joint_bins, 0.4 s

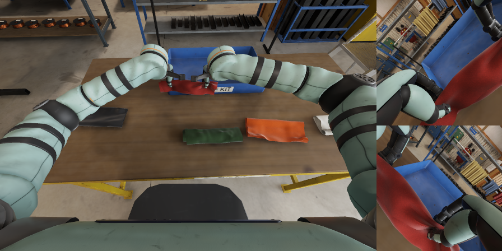R joints 73 42 -68 99 66 -87 100, 556 -76 136, 6 4 -100, 100 5 6, 2, tips 13 30 105, 19 44 106, 3 46 104. L joints 61 34 -50 97 63 -99 91, 560 69 136, 5 -3 -100, -100 5 -5, 3, tips 13 -30 103, 18 -46 104, 3 -45 104. Torso joints 305. Base. Head 0 55. Camera 101 -6 558, 52 0 -86, 0 -100 0

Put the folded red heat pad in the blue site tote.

129 127 128 129 128 125 131 0 128 128 128 128 128 128 128 128 128 127 130 129 131 128 128 129 0 128 128 128 128 128 128 128 128 128 128 142 94 136 128 128
